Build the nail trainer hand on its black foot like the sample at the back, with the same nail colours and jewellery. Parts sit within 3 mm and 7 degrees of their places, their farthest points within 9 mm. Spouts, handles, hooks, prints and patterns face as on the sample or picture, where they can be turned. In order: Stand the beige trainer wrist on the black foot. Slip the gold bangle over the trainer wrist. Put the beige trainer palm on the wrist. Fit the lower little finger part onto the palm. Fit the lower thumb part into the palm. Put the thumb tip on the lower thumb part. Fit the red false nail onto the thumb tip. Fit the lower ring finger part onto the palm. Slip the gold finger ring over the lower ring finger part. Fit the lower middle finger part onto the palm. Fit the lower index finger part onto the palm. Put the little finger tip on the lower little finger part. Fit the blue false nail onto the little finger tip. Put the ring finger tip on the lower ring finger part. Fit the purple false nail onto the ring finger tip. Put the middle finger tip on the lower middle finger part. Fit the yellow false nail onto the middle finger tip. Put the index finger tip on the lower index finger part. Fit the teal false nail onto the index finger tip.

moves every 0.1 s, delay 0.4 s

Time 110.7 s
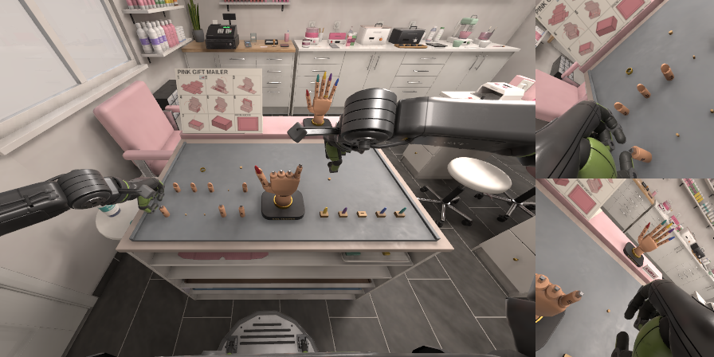C546 R543578339515599506506493600008t517530606i518564608m506543574r490540566l479539559e609533289 L412618334500600499496499400003t518467604i519442605m506457572r490460565l479461558e367549251 E499546

R543532496499501504500
R543533495499501503500
R542532495499500503500
R542532496499500503500
R539530496499501503500
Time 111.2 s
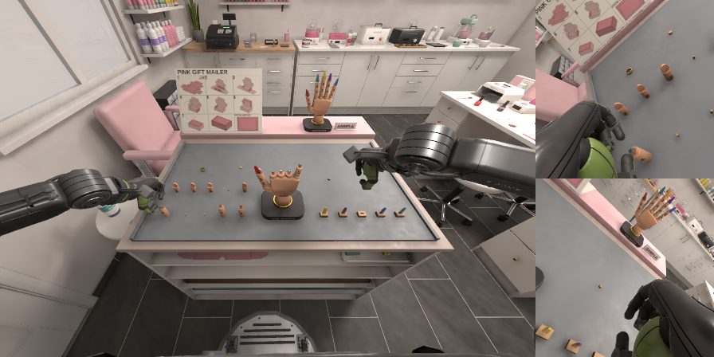C546 R568593337508600503507496600008t517530606i518564608m506543574r490540566l479539559e626546267 L412618335500600499496499400010t517471606i517435608m506457574r490460566l478461560e367549251 E499546

R533526496499501503500
R523520497
R512515498
R503509498
R500504499
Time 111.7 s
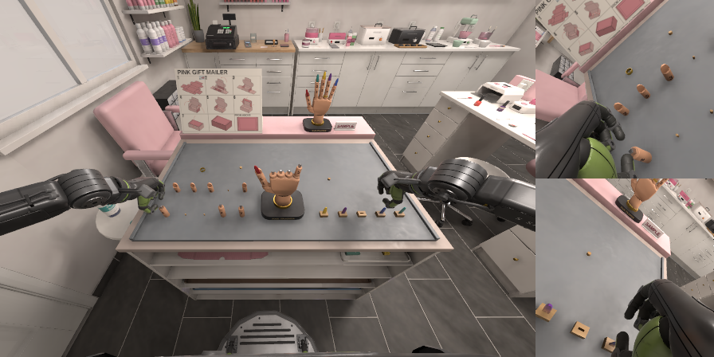C546 R590612336502600501508499600008t517530606i518564608m506543574r490540566l479539559e632553248 L412618335500600499496499400010t517471606i517435608m506457574r490460566l478461560e367549251 E499546

R500500499500500500500
hold
hold
hold
hold
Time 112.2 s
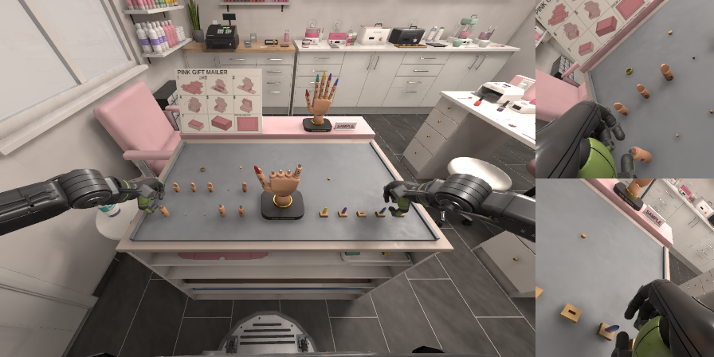C546 R597619335501600500509500600008t517530606i518564608m506543574r490540566l479539559e632554245 L412618335500600499496499400010t517471606i517435608m506457574r490460566l478461560e367549251 E499546

R499499501 L498499500
hold
R499499500
hold
hold
L500506498500499500500t500495500i500505500
